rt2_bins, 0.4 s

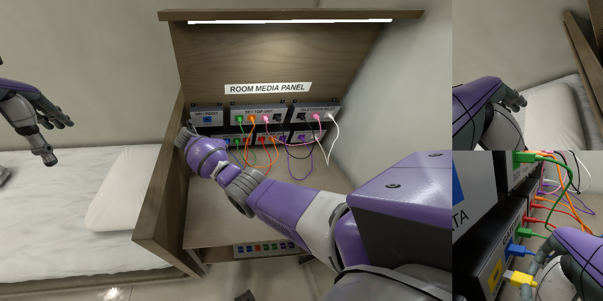R 610 -231 860, 48 -20 -86, -42 -90 -3, 4, tips 19 33 107, 18 59 109, 7 45 62, -10 44 55. L 468 152 1187, 0 0 -100, -100 0 0, 96, tips 15 12 123, 21 -106 124, 4 -106 125, -13 -107 122. Base. Head -27 46. Camera 130 -36 1376, 62 -31 -72, -45 -89 0

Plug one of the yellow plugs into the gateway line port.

0 131 128 130 126 127 144 255 127 121 134 126 134 134 128 127 128 128 128 128 128 128 128 128 128 128 0 128 128 128 128 128 128 128 128 128 128 128 128 128 128 128 128 128
